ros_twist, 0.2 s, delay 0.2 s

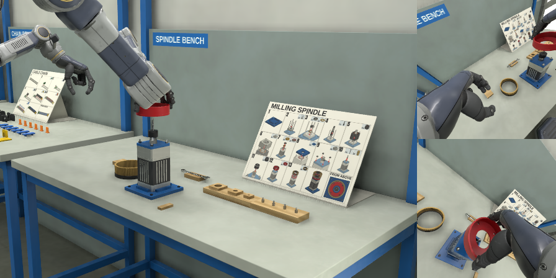R 513 9 1129, 0 0 -100, 100 0 0, 96, tips 14 -13 122, 21 106 124, 4 105 125, -13 102 122, -28 101 104. L 462 353 1152, -8 -33 -94, -97 26 0, 38, tips 15 -20 124, 23 -73 126, 7 -74 125, -10 -40 66, -21 -39 60. Base. Camera -478 -1222 1382, 70 68 -22, 70 -71 1

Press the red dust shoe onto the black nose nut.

right_twist: {linear: {x: -0.001, y: -0.001, z: -0.096}, angular: {x: 0.00, y: 0.00, z: 0.00}}
right_gripper: {position: 0.089}
right_thumb: {thumb_x: 0.000, thumb_y: 0.000, thumb_z: 0.000}
right_index: {index_x: 0.000, index_y: 0.000, index_z: 0.000}
right_middle: {middle_x: 0.000, middle_y: 0.000, middle_z: 0.000}
right_ring: {ring_x: 0.000, ring_y: 0.000, ring_z: 0.000}
right_little: {little_x: 0.000, little_y: 0.000, little_z: 0.000}
left_twist: {linear: {x: 0.000, y: 0.000, z: 0.000}, angular: {x: 0.00, y: 0.00, z: 0.00}}
left_gripper: {position: 0.038}
left_thumb: {thumb_x: 0.000, thumb_y: 0.000, thumb_z: 0.000}
left_index: {index_x: 0.000, index_y: 0.000, index_z: 0.000}
left_middle: {middle_x: 0.000, middle_y: 0.000, middle_z: 0.000}
left_ring: {ring_x: 0.000, ring_y: 0.000, ring_z: 0.000}
left_little: {little_x: 0.000, little_y: 0.000, little_z: 0.000}
cmd_vel: {linear: {x: 0.000, y: 0.000}, angular: {z: 0.00}}
